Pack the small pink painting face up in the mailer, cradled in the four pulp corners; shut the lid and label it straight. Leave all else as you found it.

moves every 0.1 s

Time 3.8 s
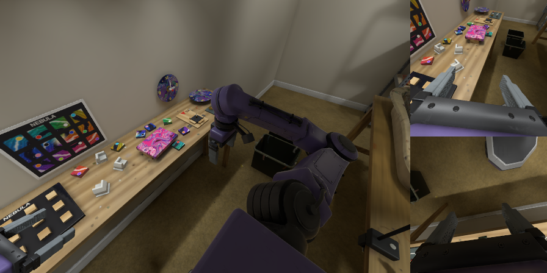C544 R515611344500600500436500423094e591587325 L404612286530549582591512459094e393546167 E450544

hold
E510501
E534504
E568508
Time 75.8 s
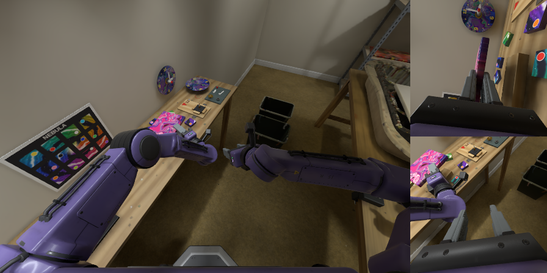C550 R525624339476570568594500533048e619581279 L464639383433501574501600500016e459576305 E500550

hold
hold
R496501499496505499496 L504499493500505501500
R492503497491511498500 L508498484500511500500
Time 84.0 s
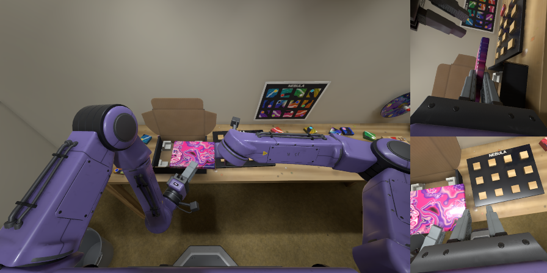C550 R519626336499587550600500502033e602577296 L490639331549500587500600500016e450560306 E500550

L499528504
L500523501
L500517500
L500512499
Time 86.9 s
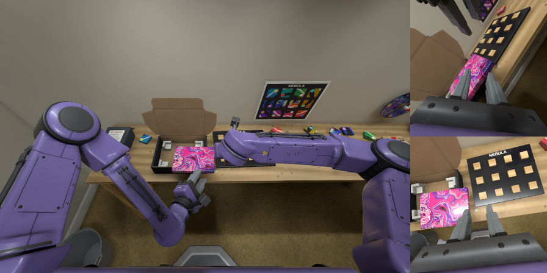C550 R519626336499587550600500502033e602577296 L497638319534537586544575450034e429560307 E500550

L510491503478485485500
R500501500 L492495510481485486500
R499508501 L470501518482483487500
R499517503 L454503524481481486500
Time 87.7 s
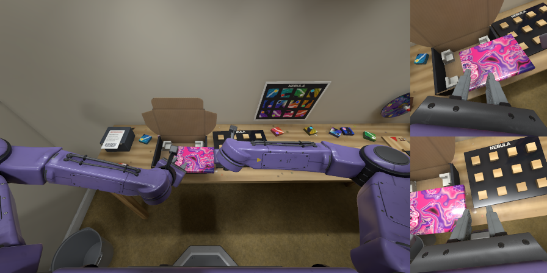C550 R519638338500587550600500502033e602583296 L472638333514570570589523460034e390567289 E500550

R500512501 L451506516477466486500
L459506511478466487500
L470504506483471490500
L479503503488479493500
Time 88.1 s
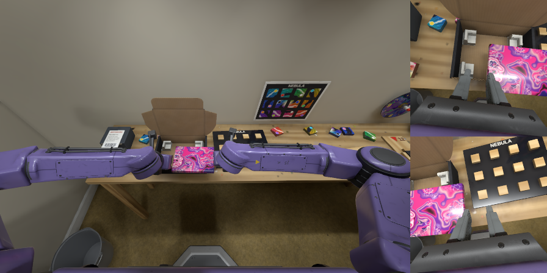C550 R519641338500587550600500502033e601584296 L458640337501584553600502494034e382568282 E500550

L489501501493488497500
L495501500
hold
L500500500500500500500
hold
R500501501 L500501501
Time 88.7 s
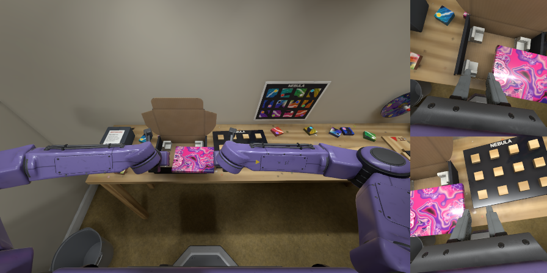C550 R519640338499587550600500502033e601584296 L456641337499587550600500501034e382568281 E500550

R499506503500501500500 L501506505
R499513507500502500500 L501512510500501500500
R499520511500502500500 L502519515500502500500
R499524513500503500500 L501523517500503500500
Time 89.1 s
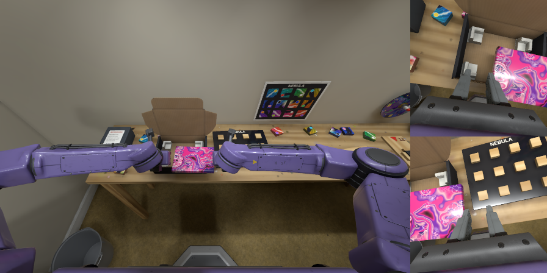C550 R519644340500587550600500500033e600586296 L456644340500587550600500500034e383569283 E500550

R497521511 L503521515
R495515507 L505515511500502500500
R493507503 L507507506
R492502501 L508503502
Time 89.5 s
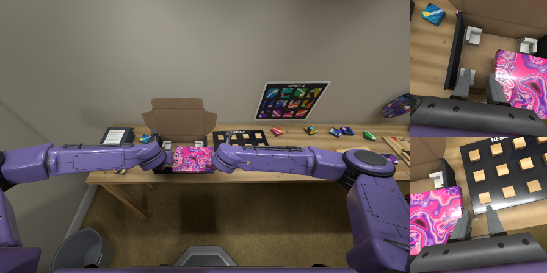C550 R518650343502587550600499498033e597589297 L458650345501587549600500498034e386571286 E500550

hold
R497499500 L503499500
R496495502500500501503 L501496501
R493492505 L497492504
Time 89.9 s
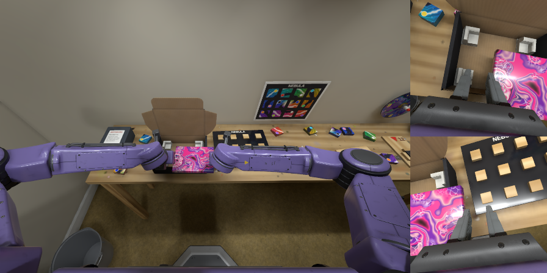C550 R516650343502587550600499497032e596589298 L459650345501587549600500498033e387571287 E500550

R486491511 L489492509
R479494516500499500500 L482495515501499499500
R474497521500498500500 L477498519
R472499524 L475499522
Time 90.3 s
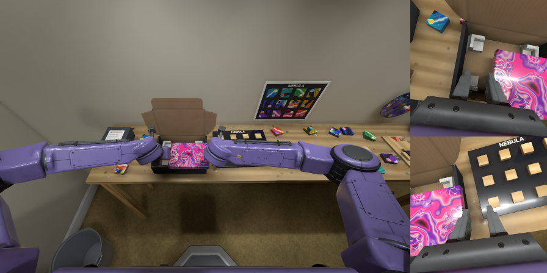C550 R510648349502587550600499498034e590588301 L453649350501587550600500499033e384571285 E500550

R472499524500498501500 L474499522500499500500
R474500523 L476500521
R479505517 L481504516
R486511512501499501500e485512501 L487510511e498508498
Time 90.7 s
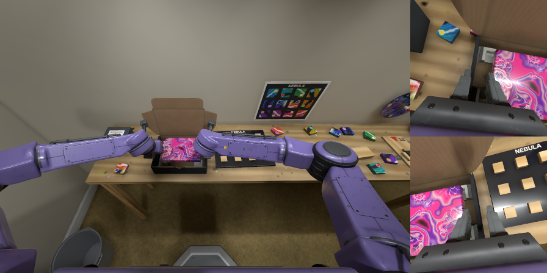C550 R501649357501587549600499499034e580589304 L445649357500587550600500500033e383571282 E500550

R492514506 L494514505
R497514502 L498514502
L501509500
R500504499 L501504499
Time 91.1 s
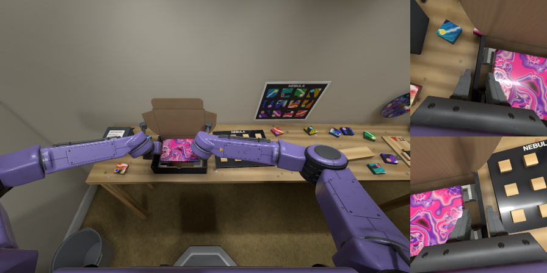C550 R499654358500587550600500500034e578593304 L443654358500587549600500500033e383574282 E500550

hold
R500500499500500500500
hold
R500500500
R500503499 L501502499
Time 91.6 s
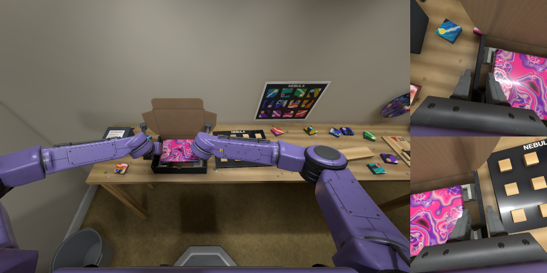C550 R499654358500587550600500500034e578593304 L443654358500587550600500500033e383574282 E500550

R500506499 L501506499
R500509498 L501509499
R499510499 L501510499
R499510499 L500510499
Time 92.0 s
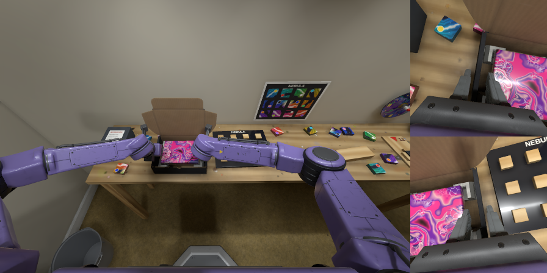C550 R499657358500587550600500500034e577595304 L443657358500587550600500500033e383575283 E500550

R499510500 L501510500
R500509499 L501509500
R500508500 L501508500
R500505500
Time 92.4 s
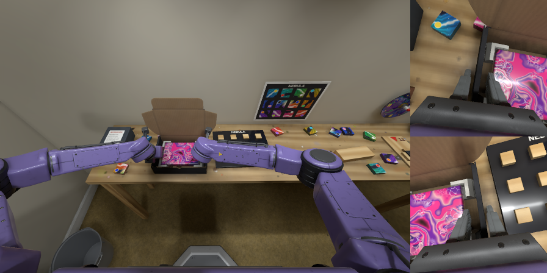C550 R499661358500587550600500500034e577596303 L443661358500587550600500500033e384577284 E500550

R500502500 L500502500
R502500500 L497501499
R505500500 L495501499
L495500500
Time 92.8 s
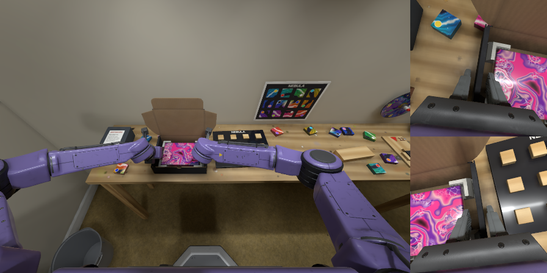C550 R500661358500587550600500500035e577597303 L442661358500587550600500500034e383577283 E500550

R504499499 L497499500
R502493498 L499494499
R501486496 L500487496
R500475494 L500475493
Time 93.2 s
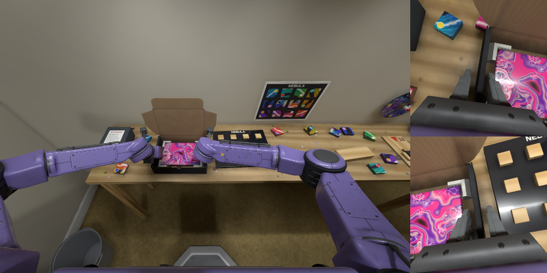C550 R501659357500587550600500500035e579596303 L441660358500587550600500500034e383576282 E500550

R500467491 L500467491
R500463490 L500462490
R500465490 L500465491
R500473493 L500473493
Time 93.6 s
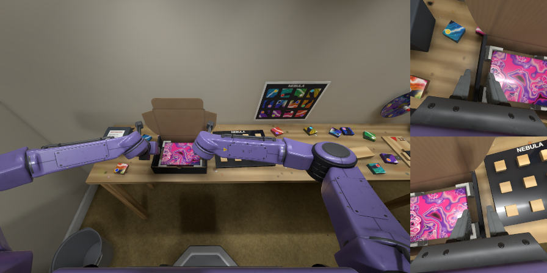C550 R501647354500586550600500500035e581589304 L441647354500587550600500500034e379571278 E500550

R500482495 L500482496
L500491498
R500496499
hold
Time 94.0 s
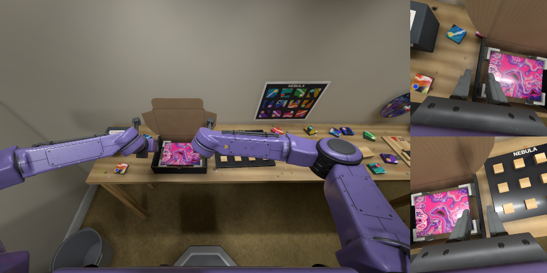C550 R501643353500587550600500500035e582586305 L441643353500587550600500500034e378569277 E500550

R500500500
hold
hold
R500500500
R499496501501498498487 L498497501500502500503
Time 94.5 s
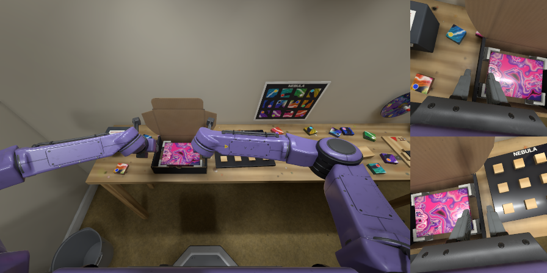C550 R501643353500587550600500500035e582586305 L441643353500587550600500500034e378569277 E500550

R497489503501493496500 L495492505500507499500
R494476507503486491500 L489484511500516498500
R490462511504477485500 L482475517500525497500
R486449515506469479500e486461507 L476467521501533496500
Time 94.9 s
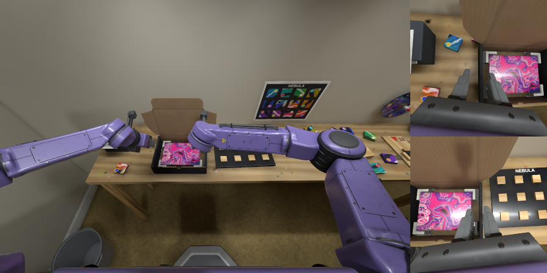C550 R498633356501585553597487520022e580580306 L437637357513587548598498478037e375568272 E500550

R483440517507463475500e484456505 L472462524501538495500e492498484
R482435519507461473500 L471458526503541494500e495499490
R482433520508460471500 L472456527504541494500e501499502
R480435523508460469500 L476460526507540493500e506500512
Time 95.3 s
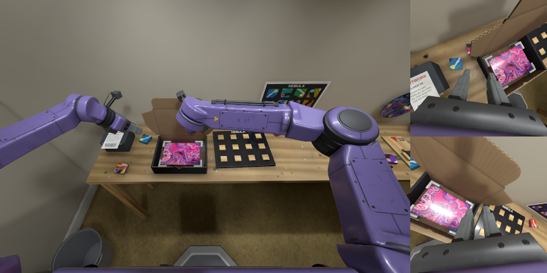C550 R492610363501579561568454558022e574564307 L427622367540584538576493435037e373568268 E500550

R474441528508460468500 L482467526509537492500e511500520
R470450532507463469500 L491479527510534491500
R468463533507468472500 L501493530511530491500
R473475529506475477500 L508504528509525493500
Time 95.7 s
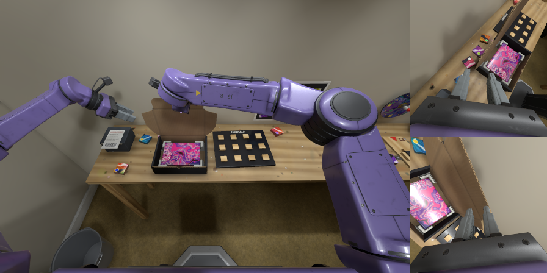C550 R482593374501573569517432572022e562551306 L424615377562574526543496410037e379568277 E500550

R481485521504483484500 L510507522507518495500
R490491513503490491500 L507505513505510497500
R496496505 L504502505503505499500
L501500501
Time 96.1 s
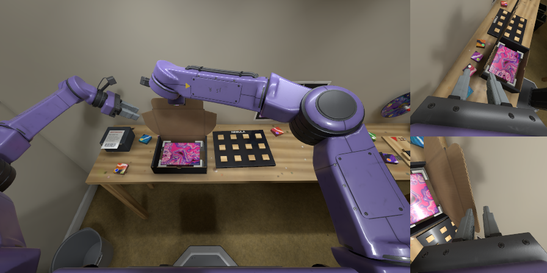C550 R478590378500571571500429571022e554550304 L426617381568571521531499405037e385571285 E500550

hold
hold
hold
hold
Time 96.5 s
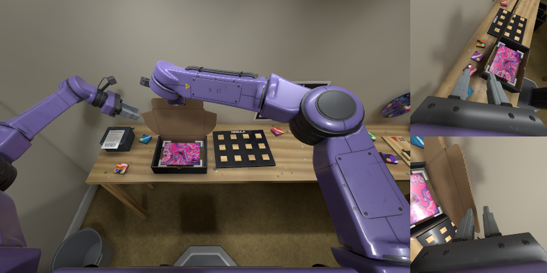C550 R478590378500570571500429570022e554550304 L426617381567571521530500405037e386571286 E500550

R500507502
R499514505
R499522509499499500500
R499524510500499500500
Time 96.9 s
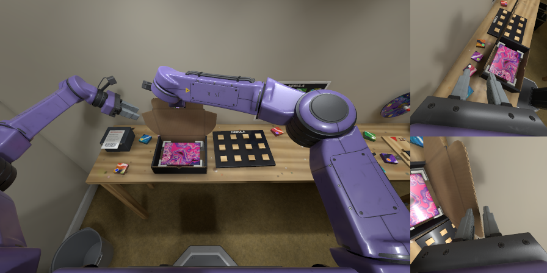C550 R477596380500571570500430571022e553552305 L426617381567571521531500405037e386571286 E500550

R500520506505499500500
R500513500512500500500
R500506493522500500500
R500504489530500500500
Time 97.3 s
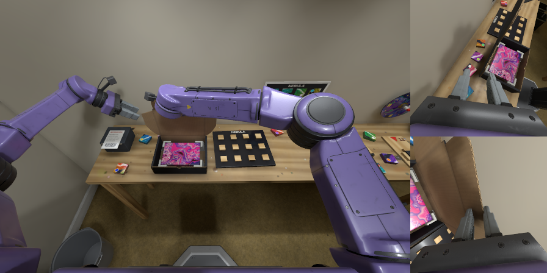C550 R477599380500557582500418557023e554554306 L426617381567571521531500405037e386571286 E500550

R500505486534500500500e498497499
R500508485532500500500
R500514483523500500500
R500521481513499500500
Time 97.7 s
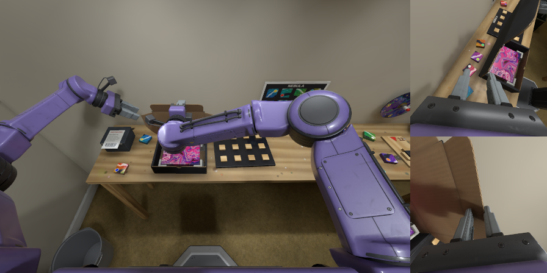C550 R477600375500525597500403525025e552553306 L426617381567571521530500405037e386571286 E500550

R500529482505500499507
R500537486
R500538495
R500534500498500500500
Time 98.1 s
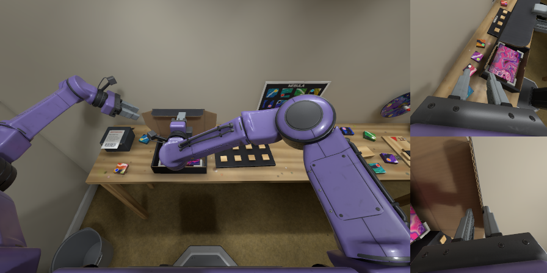C550 R477611369500520598500402520023e548555305 L426617381567571521531500405037e386571286 E500550

R500528503
R500522506
R500515506
R500507504
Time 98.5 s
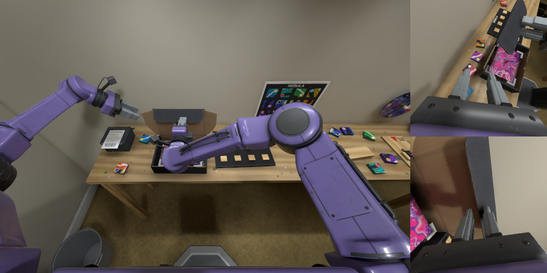C550 R477618371500520598500402520023e546560306 L426617381567571521531500405037e386571286 E500550

R500496499
R500486495
R500475493
R500471491
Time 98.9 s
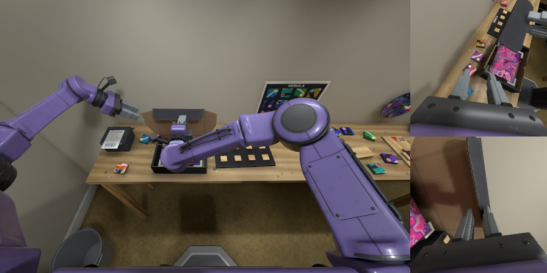C550 R477612369500521598500402521022e548557306 L426617381567571521531500405037e386571286 E500550

R500474482
R502482473499500501514
R510490471496498504500
R520495478492496508500
